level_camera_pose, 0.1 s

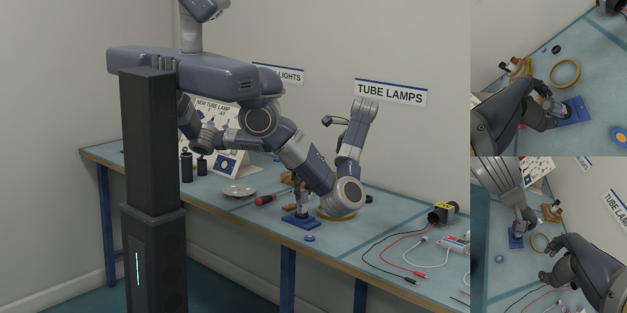R 343 594 1719, 1 100 1, -8 -1 100, 40, tips 15 19 124, 24 75 125, 6 74 126, -10 40 66, -22 39 59. L 230 745 1859, 0 100 0, -59 0 -81, 48, tips 15 -15 124, 23 -78 126, 6 -79 126, -10 -41 64, -22 -40 57. Base. Camera 858, 0 31 95, 100 0 0
R586648680501600501492499600040t500500500i500500500m500500500r500500500l500500500 L558686715500600500441500419048t500500500i500500500m500500500r500500500l500500500 B500500500

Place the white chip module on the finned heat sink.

R586648680501600501492500600041 L557679715500600500441500419051t500502500i500498500m500498500r500500501l500500502
